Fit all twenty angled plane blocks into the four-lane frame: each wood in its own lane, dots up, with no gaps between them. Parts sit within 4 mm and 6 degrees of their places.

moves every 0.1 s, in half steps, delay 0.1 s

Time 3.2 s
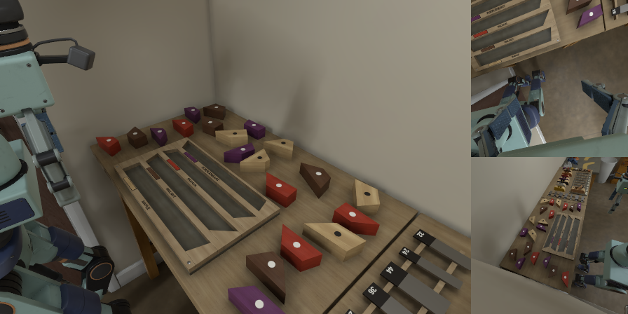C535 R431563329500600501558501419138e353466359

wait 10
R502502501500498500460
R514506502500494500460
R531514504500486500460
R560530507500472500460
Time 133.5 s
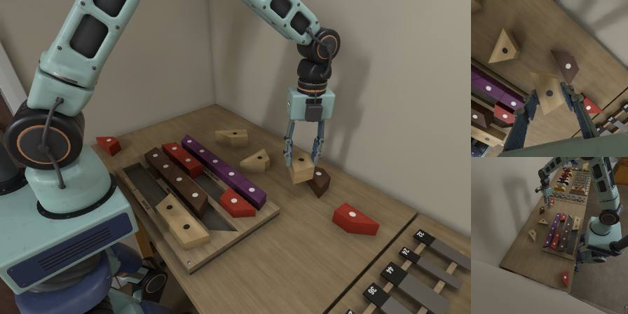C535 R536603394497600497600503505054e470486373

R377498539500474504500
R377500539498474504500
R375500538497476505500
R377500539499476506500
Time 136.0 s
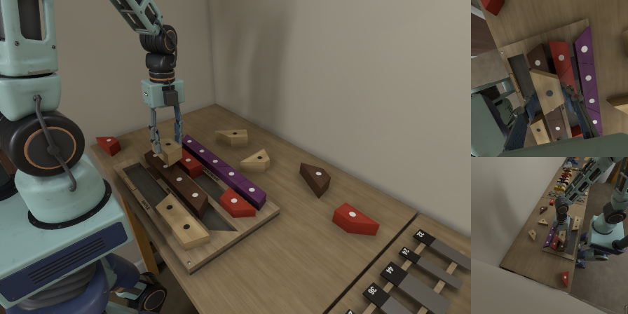C535 R446603413492599492577511562054e429469363

B467469500
B468469499
B471472499
B477478500
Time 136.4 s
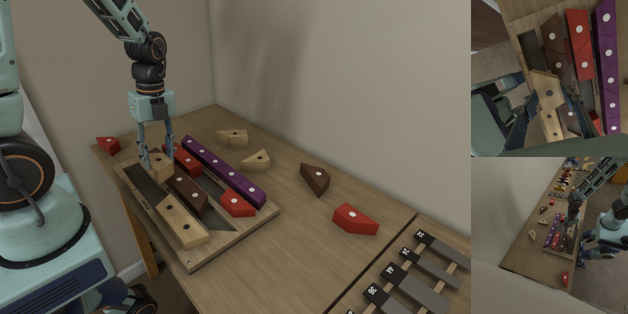C535 R444603393492599492577511562054e427469343

B485486500
B493493500
hold
hold
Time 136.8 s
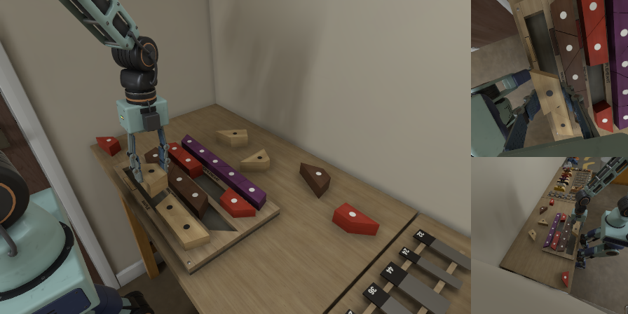C535 R443603383492599493577511562054e425469333

hold
hold
R496506505
R492518507
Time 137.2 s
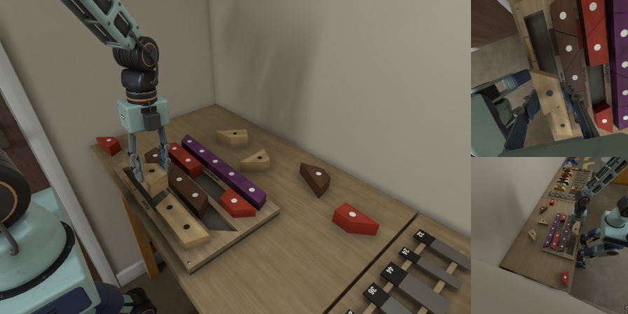C535 R443603383492599492577511562054e426469334

R495534506
R500544500
R504542495
R505532494
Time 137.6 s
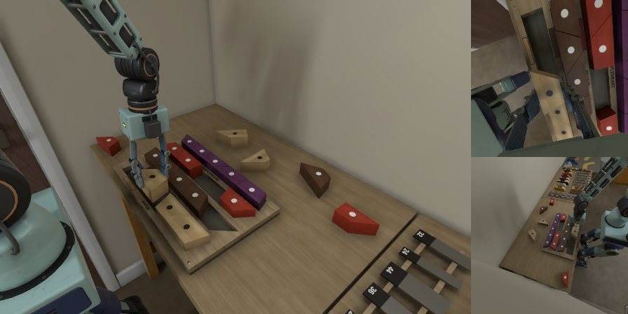C535 R442610384492599492577511562054e429471339

R503516495
hold
hold
hold
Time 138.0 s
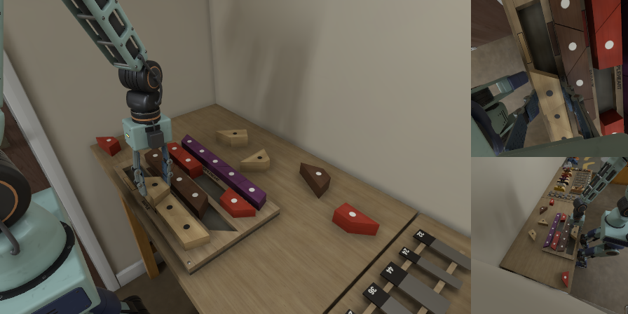C535 R443614383492599492577511562054e432472341

R501504503
R501510503
R505512504
R505510504
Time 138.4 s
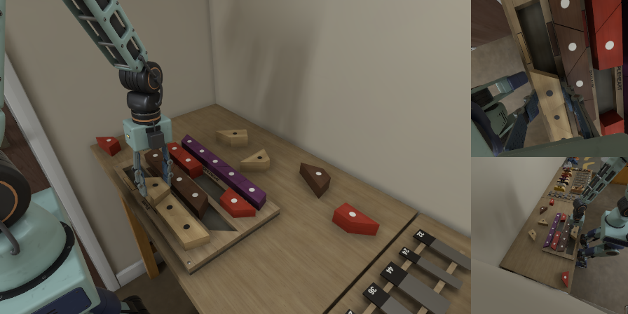C535 R443616383492599492577511562054e433473342

R501510498503500495500
R498510495508500488500
R498510495511500487500
R498510495508500493500
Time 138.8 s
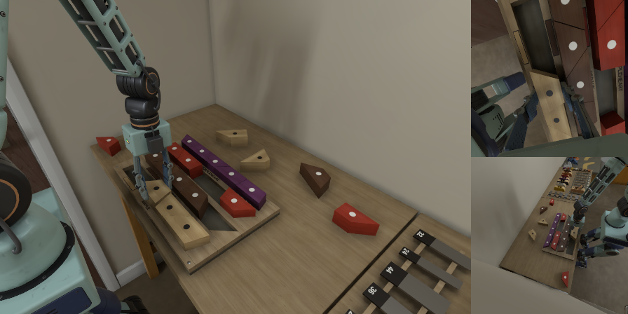C535 R443618383496600495578506563054e432473343

hold
R500502500
hold
hold
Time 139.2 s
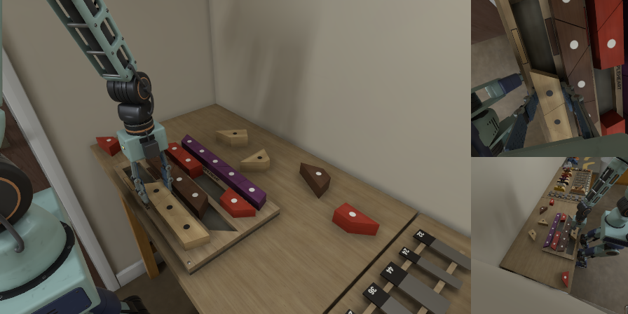C535 R443619382500600498578501563054e430473343

R500502500500500500510
R500502500500500500505
hold
R500500500
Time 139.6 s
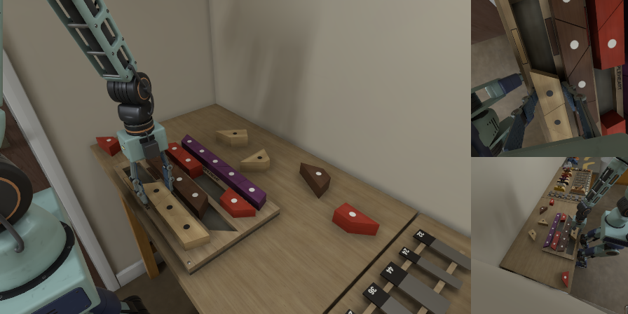C535 R442620382500600498578501563062e430473343

R500492500
R498480499
R504468502500502500500
R511462505500506500500
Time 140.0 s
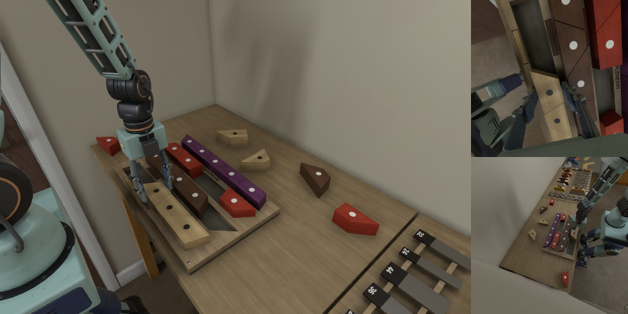C535 R443618382500600498578501563059e429472341

R528468516500516500512
R550486526498530499500
R573498542498544499500
R592500553500556500500
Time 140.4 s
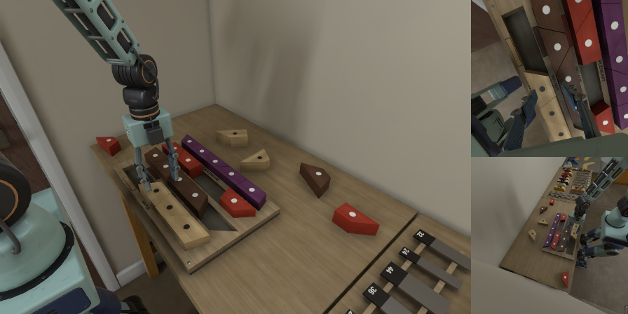C535 R448611386500600498585501553068e429471339

R600500555500560500500
R606500557500562500500
R601502557501560498500
R602500555501560498500
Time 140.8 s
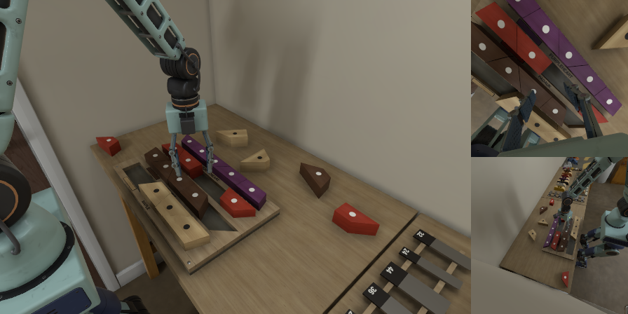C535 R470612398498600498599502511071e439477349

R604500556501560498500
R602500555501560498500
R601500557502560496500
R599500556502560496500
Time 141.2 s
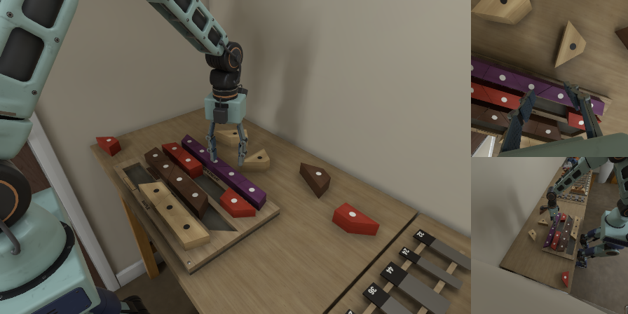C535 R492612410497600498594502465071e449488359

R590506552501554498500
R573514542501542498500
R549518528501528498500
R526518515501516498500
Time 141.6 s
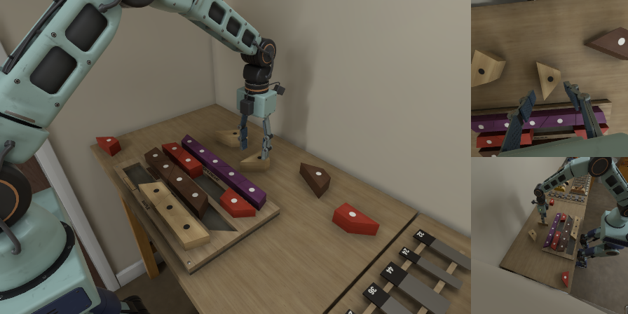C535 R511613421497600498573501432071e458501369

R509514504
R502506501
hold
R500498500501500498500
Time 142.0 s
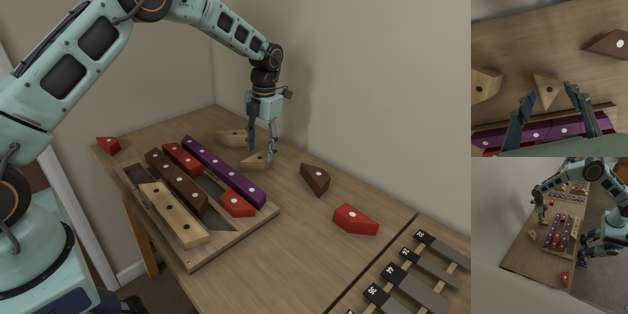C535 R515616423497600498568501427071e460505371

R500500500
hold
R500508500
R500518500502500501500
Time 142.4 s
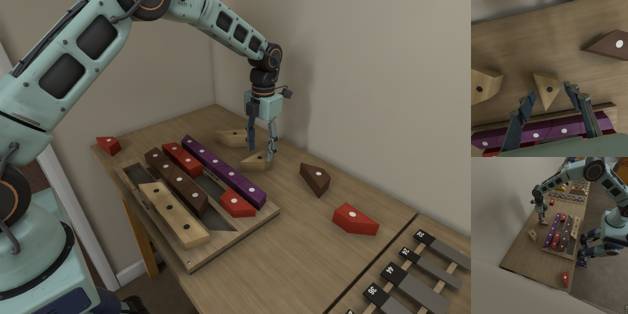C535 R515616423498600499568500427071e460505371

R500526500
R500526500
R500520500501500498474
R498510499
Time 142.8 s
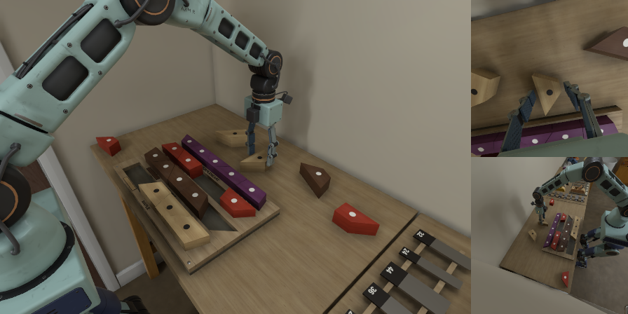C535 R515620423498600499568501427071e461507371

hold
hold
hold
hold
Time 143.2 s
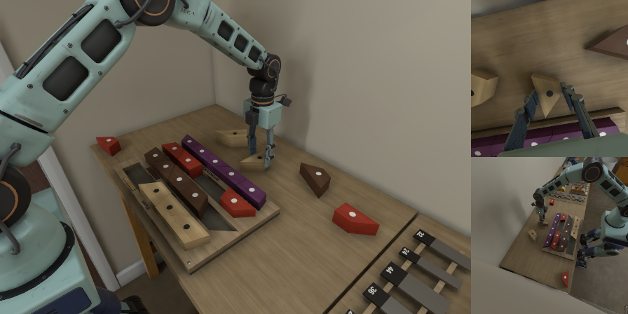C535 R515622423498600500568501427054e461507372

R502498501
hold
R500490500
R498476499
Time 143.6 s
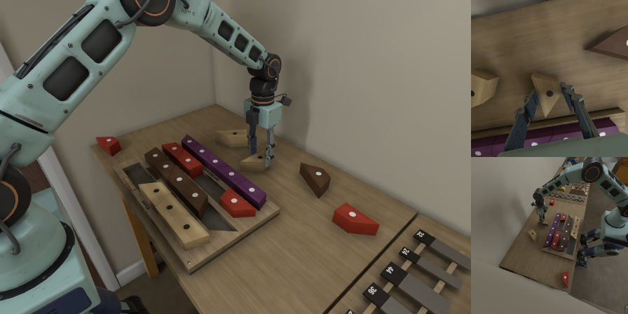C535 R515622423498600500568501427054e461507372

R487456496499508502500
R467440491499518502500
R439436484499532502500
R409444477496548503500
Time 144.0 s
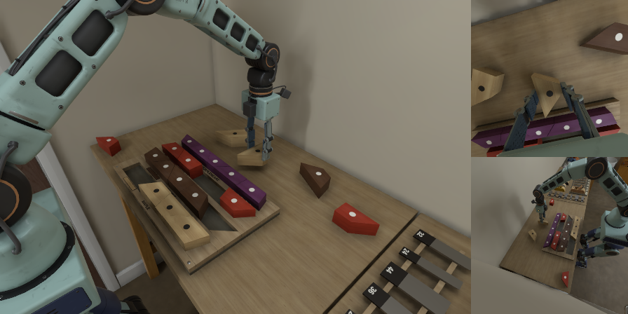C535 R512614422498600500563501422054e457501369

R389462471496560503500
R381484470494566504500
R378496468494568504500e420456486
R380500467494566504500
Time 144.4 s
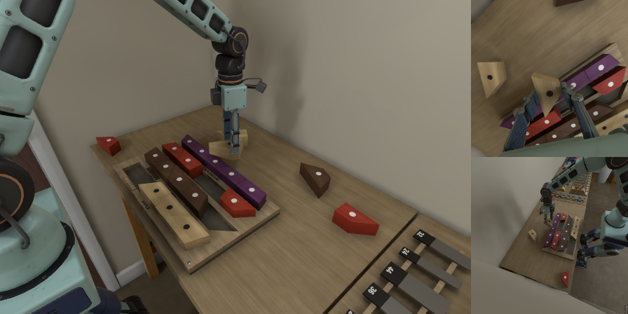C535 R489605416496600499525500403054e441487364

R376500467494566504500
R378500468493566501500
R380500467493566501500
R379500466492568503500
